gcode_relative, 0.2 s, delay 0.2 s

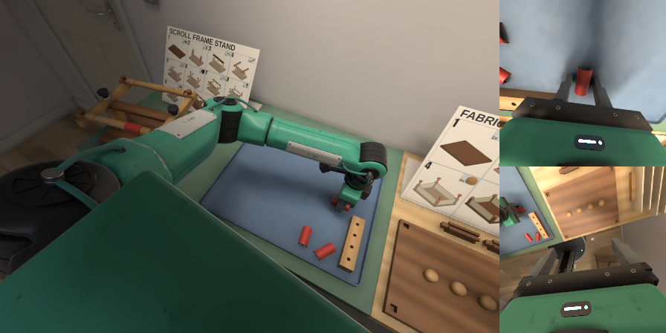R 462 -321 387, 0 0 -100, 0 -100 0, 110. L 555 15 18, 0 1 -100, 99 10 0, 41. Base. Head 37 53. Camera 115 43 649, 48 36 -80, 60 -80 0

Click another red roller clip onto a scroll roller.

T2 G91 G1 X0.0 Y0.0 Z0.0 A0.0 B0.0 C0.0 S1.4
